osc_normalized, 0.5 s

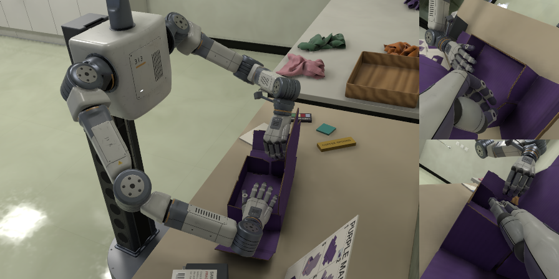R 531 -90 12, -21 47 -86, -12 86 50, 30, tips 55 104 75, 27 144 97, 4 153 102, -18 145 97, -40 121 88. L 515 128 103, 14 10 -98, 6 99 11, 1, tips 16 -40 122, 21 -58 124, 3 -54 125, -11 -50 120, -28 -56 109. Base. Camera 946 -925 964, -45 68 -57, 86 51 -7

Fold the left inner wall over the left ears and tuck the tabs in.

[0.000, 0.000, 0.000, 0.000, 0.000, 0.000, 0.38, -0.007, 0.001, -0.008, 0.000, 0.000, 0.000, 0.000, 0.000, 0.000, 0.000, 0.000, 0.000, 0.000, 0.000, 0.000, -0.245, 0.433, 0.317, -0.466, 0.080, 0.204, 0.20, -0.007, 0.110, 0.002, 0.000, -0.087, 0.007, 0.001, -0.117, 0.000, -0.007, -0.142, 0.013, 0.001, -0.123, 0.002, 0.000, 0.000, 0.000]
